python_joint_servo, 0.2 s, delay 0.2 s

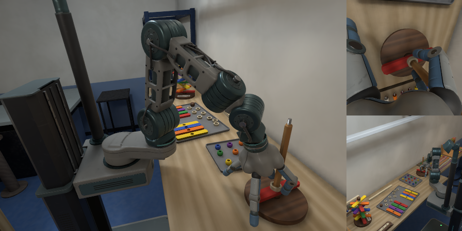R joints 21 33 6 127 -17 33 6, 494 -289 63, 33 -2 -94, 62 -75 23, 150, tips 0 -126 136, 42 0 158, 0 42 159, -125 0 137. Torso joints 589. Base. Camera 177 -643 498, 14 90 -42, 98 -19 -8
arm.servo_j([0.363, 0.573, 0.109, 2.218, -0.305, 0.571, 0.108])
arm.gripper.move(0.150)
arm.move_thumb(0.000, -0.126, 0.136)
arm.move_index(0.042, 0.000, 0.158)
arm.move_middle(0.000, 0.042, 0.159)
arm.move_ring(-0.125, 0.000, 0.137)
torso.move(0.589)
base.move(0.000, 0.000, 0.000)

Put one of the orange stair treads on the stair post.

arm.servo_j([0.327, 0.515, 0.064, 2.108, -0.116, 0.890, 0.097])
arm.gripper.move(0.149)
arm.move_thumb(0.000, -0.126, 0.135)
arm.move_index(0.041, 0.000, 0.157)
arm.move_middle(0.000, 0.041, 0.158)
arm.move_ring(-0.126, 0.000, 0.136)
